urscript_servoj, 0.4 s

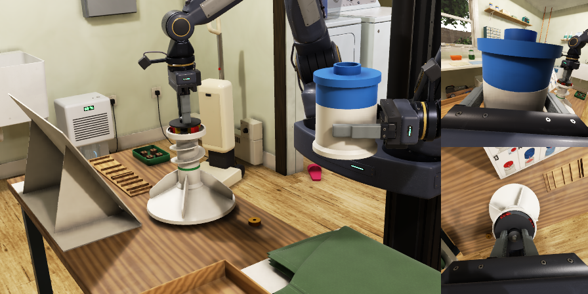R joints -43 41 -61 92 17 62 0, 487 -228 995, 0 0 -100, -29 -96 0, 27. L joints 35 17 -6 121 88 76 29, 461 269 1091, 73 -68 0, -68 -73 0, 98. Torso joints 522. Base. Camera 1086 877 1356, -50 -80 -34, -83 55 -5
servoj([-0.7523, 0.7142, -1.0629, 1.6106, 0.2976, 1.0853, -0.0056]) # right
rq_move(192) # right
servoj([0.6082, 0.2948, -0.1069, 2.1066, 1.5319, 1.3234, 0.5037]) # left
rq_move(28) # left
set_torso([0.522])
set_base([0.000, 0.000, 0.0000])

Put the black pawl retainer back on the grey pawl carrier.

servoj([-0.7669, 0.6983, -1.0732, 1.5968, 0.2838, 1.1131, 0.0050]) # right
rq_move(167) # right
servoj([0.6083, 0.2938, -0.1069, 2.1071, 1.5319, 1.3242, 0.5038]) # left
rq_move(51) # left
set_base([0.000, 0.000, -0.0002])
